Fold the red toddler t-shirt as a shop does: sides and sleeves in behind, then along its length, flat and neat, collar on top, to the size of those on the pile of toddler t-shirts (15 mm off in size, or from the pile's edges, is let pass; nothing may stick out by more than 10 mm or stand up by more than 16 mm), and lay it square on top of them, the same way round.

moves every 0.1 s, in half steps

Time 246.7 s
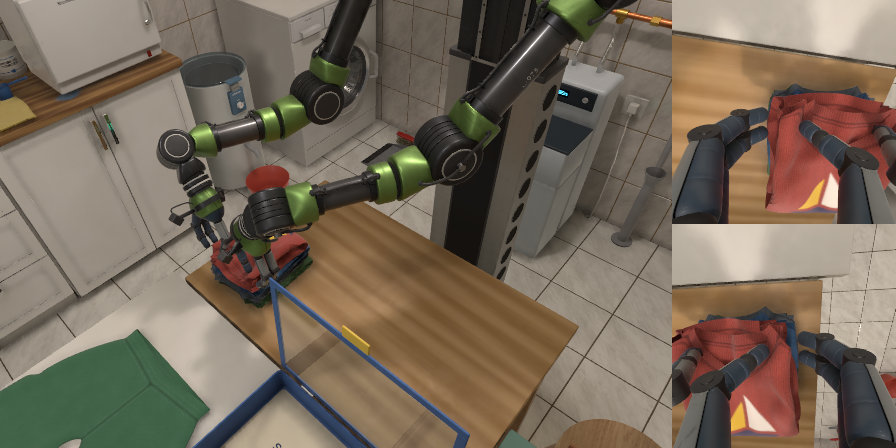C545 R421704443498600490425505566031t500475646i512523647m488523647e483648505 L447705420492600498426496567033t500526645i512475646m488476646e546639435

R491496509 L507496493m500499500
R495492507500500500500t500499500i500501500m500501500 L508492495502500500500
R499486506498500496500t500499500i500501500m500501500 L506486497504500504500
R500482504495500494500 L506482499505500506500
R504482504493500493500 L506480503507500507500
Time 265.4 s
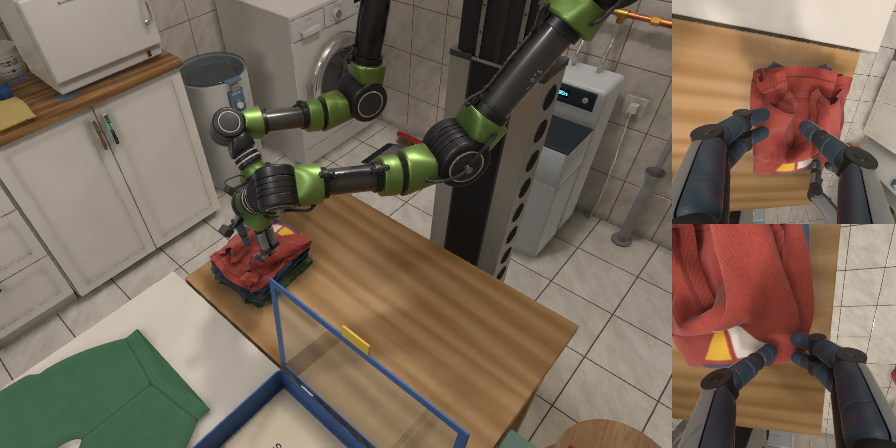C545 R446707467504599486425512565014t500484646i512515646m488515646e510659523 L447694430486599505427486566031t500525646i512477646m488477647e551643438

Ri500499500 L501506508498508498500t500498500i500501500m500501500
L501510512498514496500t500497499i500502499m500503499
L501512514495516494500t500499500i500501500m500501500
L501512514495516494500t500497500i500502500m500502500
Ri500500501 L501516512495516494500t500493498i500505499m500505499
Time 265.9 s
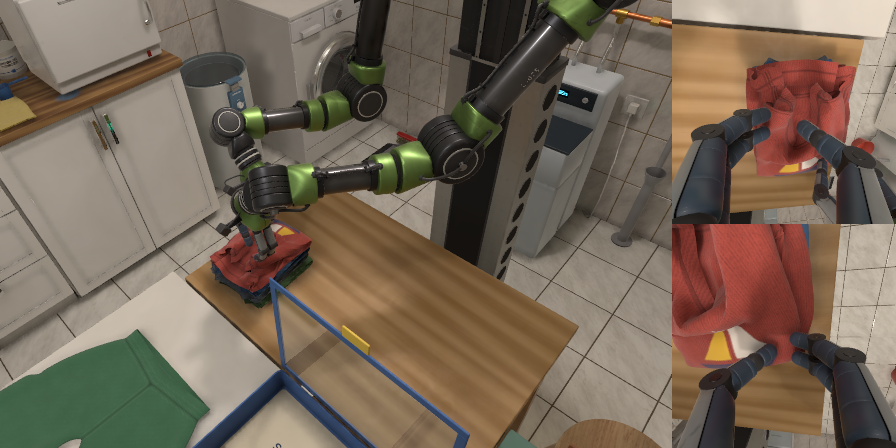C545 R446707467504599486425512565014t500484645i512515646m488515646e510659523 L446696432490599504433490573027t500522645i512478646m488478647e548641439

Rt500500501m500501501 L501516510497514494500t500501500i500501500m500501500
Ri500501500 L499516508498512496500t500502500
L501516506500510496500
L500516504500506496500
L500514502500506496500
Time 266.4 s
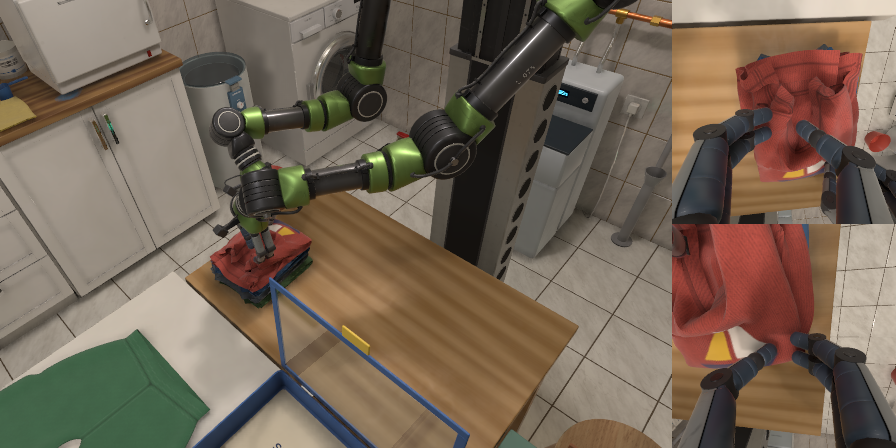C545 R446707467504599486425512565014t500484646i512515647m488515647e510659523 L446700434494600503439494579025t500522645i512479646m488480646e544637438

L500514500500504496500
L502512500
L502512500502502498500
Rt500499500
hold
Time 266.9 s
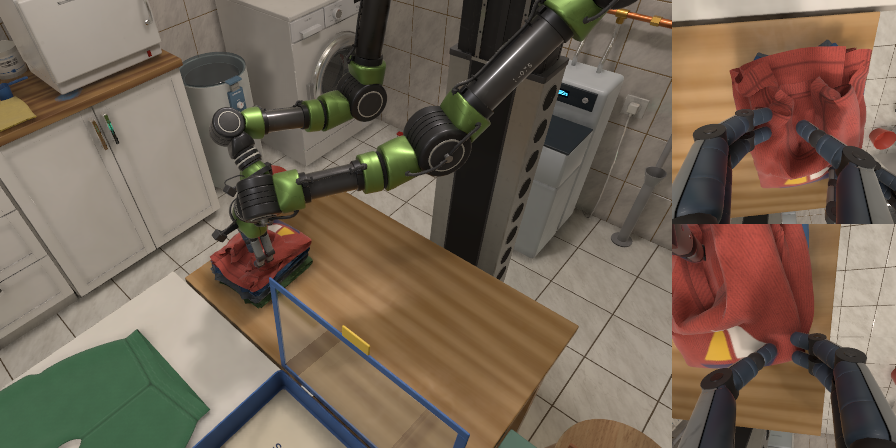C545 R446707467504599486425512565014t500484646i512515647m488515647e510659523 L446703434497600504441495580025t500522645i512479646m488479646e541635438

hold
Rt500500499
hold
Li500501500m500501500
Lt500497499i500502499m500503499
Rt500500501m500500499 Lt500501500i500500501m500501500
Lt500496499i500503499m500503499
Lt500486495i500511497m500511497
Lt500501501i500500501m500499501
Rm500500501 Lt500500501i500501501m500501501
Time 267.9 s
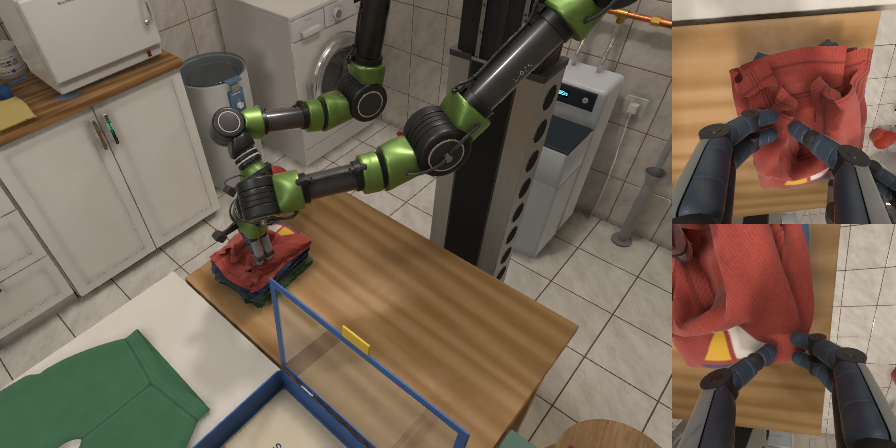C545 R446707467504599486425512565014t500484646i512515647m488515646e510659523 L446704434497600504441495581010t500513642i512486645m488486645e541635438

Lt500492498i500507498m500507498
Lt500478490i500518493m500518493
Lt500503502i500499501m500498501
Lt500504503i500498502m500499502
Rt500500499 Lt500494498i500505498m500506498
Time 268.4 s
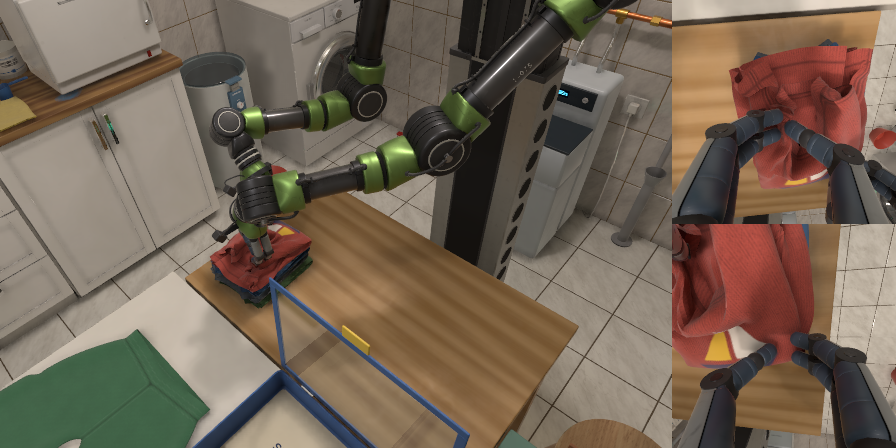C545 R446707467504599486425512565014t500484646i512515647m488515647e510659523 L446704434497600504441495581005t500511643i512489645m488489645e541635438

Rm500501500 Lt500481490i500515493m500516493
Lt500477487i500519491m500519491
hold
Lm500517492
hold
Lt500480488i500516492
hold
Rt500500501 Lm500517491
hold
Ri500499500
hold
Rm500500501
hold
Ri500500501 L502494502500498500500
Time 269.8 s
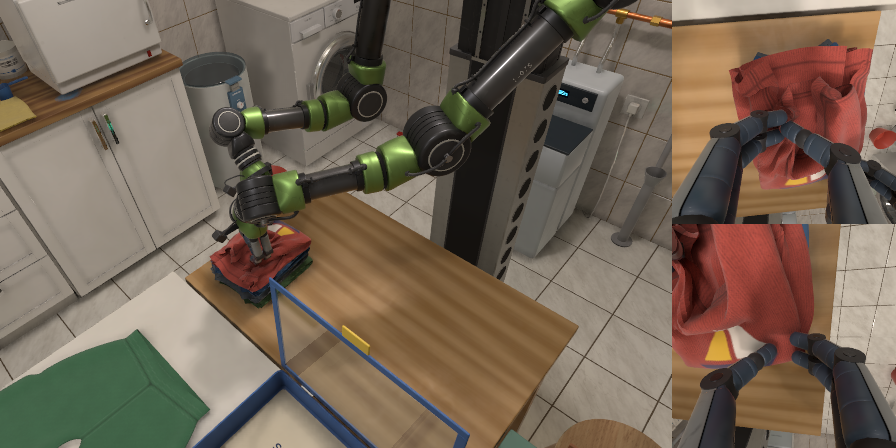C545 R446707467504599486425512565014t500484646i512515647m488515647e510659523 L446703434497600504441495581000t500505641i512495643m488494644e541635438

Ri500501500 L500488502500498502500
Rm500501500 L498482502502496504500
L498478502503496506500
L498478500505494506500
L498478498505494508500
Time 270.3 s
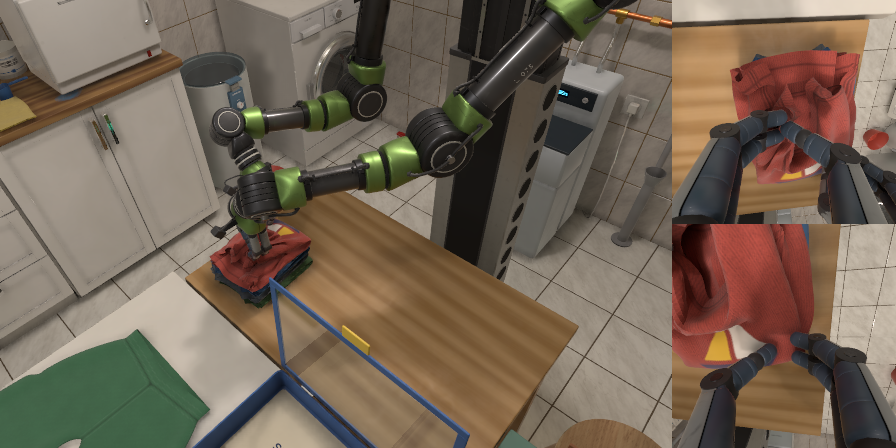C545 R446707467504599486425512565014t500484646i512515646m488515647e510659523 L445700434494600505439492579000t500505641i512495643m488494644e543636438

Rt500500499 L498482496505494508500
L498486496505492510500
L499492494507492509500
L499494492509492511500
Rm500501499 L501496488509492513500
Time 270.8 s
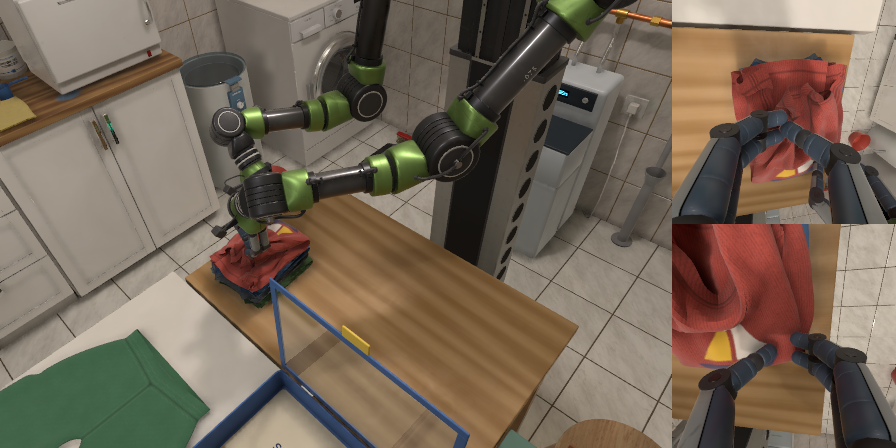C545 R446707467504599486425512565014t500484645i512515646m488515647e510659523 L444698433487599510435484575000t500505641i512495643m488494644e546639437

L503498486509492515500
Rt500500501 L504498482509492515500
Ri500499500m500499500 L504498482511492515500
Rt500504499i500496499m500496500 L504498482511492515500
Rt500509496i500492497m500493498 L504500484509494513500
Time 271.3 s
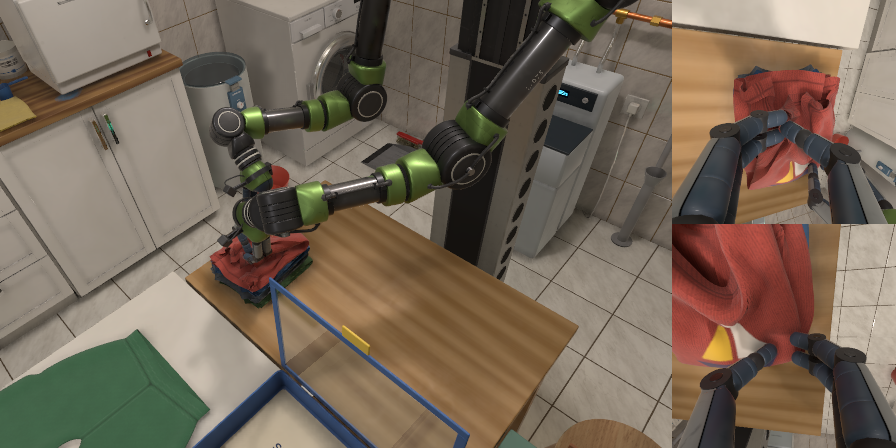C545 R446707467504599486425512565013t500484645i512514646m488515646e510659523 L444697429475595516433471569000t500505641i512495643m488494644e551642436

Rt500507497i500494498 L503498488507496509500
Rt500502499i500497499m500497499
Rt500498501i500501501m500501501
Rt500497502
Rt500497502i500502501m500502501
hold
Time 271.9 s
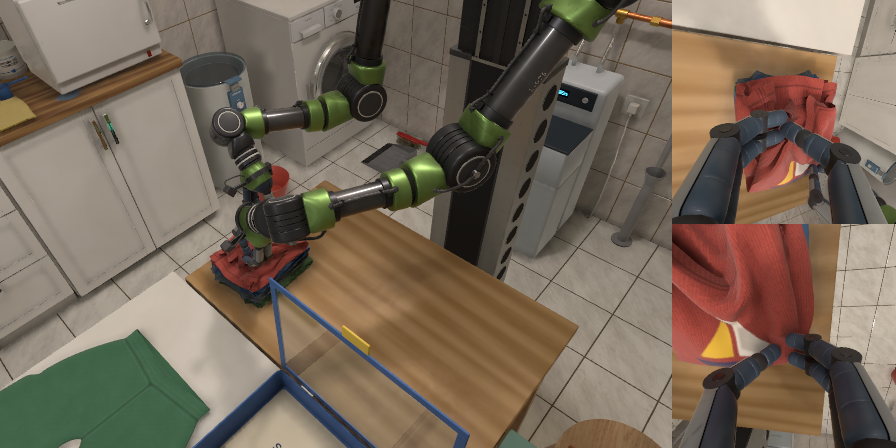C545 R446707467504599486425512565006t500487645i512511645m488511645e510659523 L443697428471594519433466566000t500505641i512495643m488494644e553643435

hold
hold
Rt500499500i500501501m500501501 L506500495502498504500
L509502491505498508500
L511506489509496509500
L511506487509496509500
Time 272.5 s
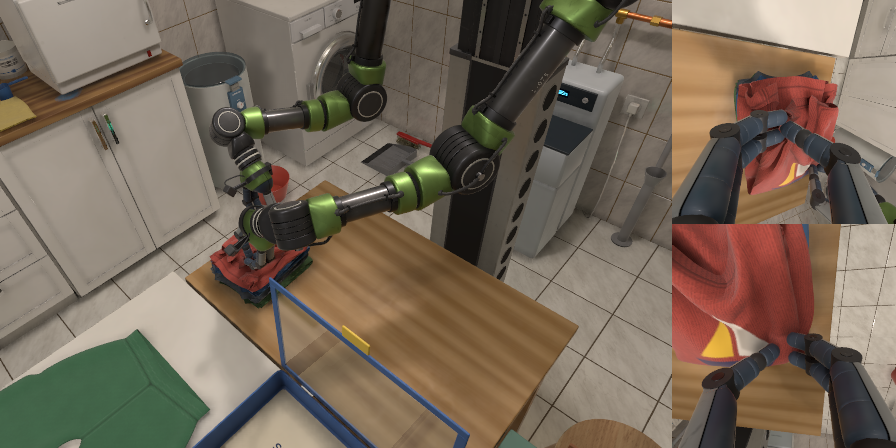C545 R446707467504599486425512565008t500487645i512512646m488512646e510659523 L444698427467592522434461564000t500505641i512495643m488494644e554644435

L513508485509496511500
L513508485509496511500
L513510487511498511500
L513510487511498511500
L513514487509498511500
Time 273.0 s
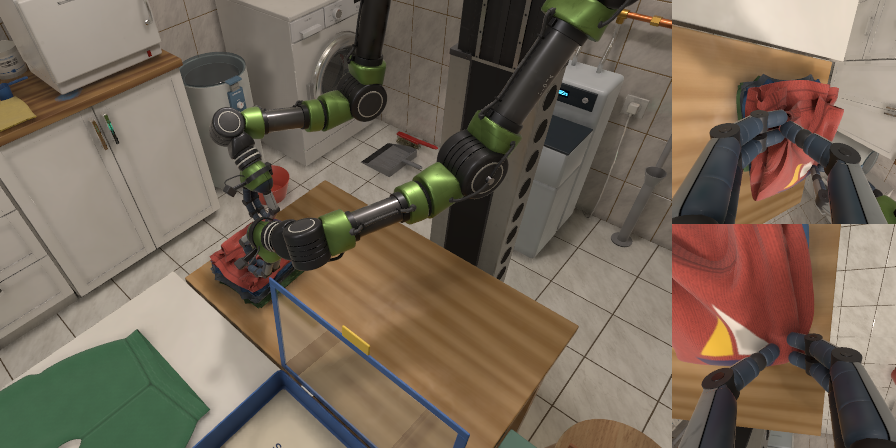C545 R446707467504599486425512565008t500487645i512512646m488512646e509659523 L446700424459587528436451559000t500505641i512495643m488494644e558646433

L513514487509498511500
L511514487509498511500
L511516489509498511500
L509516491509500509500
L509516491509500507500
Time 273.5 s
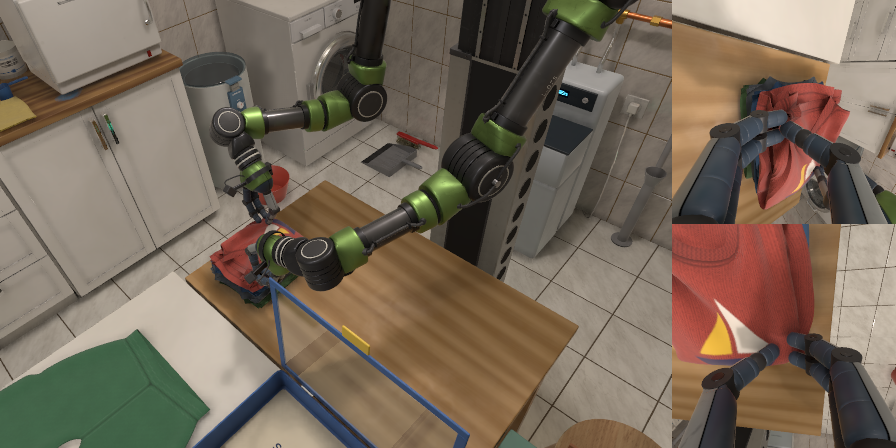C545 R446707467504599486425512565008t500487645i512512646m488512646e509659523 L448704421452581533440442555000t500505641i512495643m488494644e560647431

L507512491507500505500
L507512493507500505500
L506508497
hold
hold
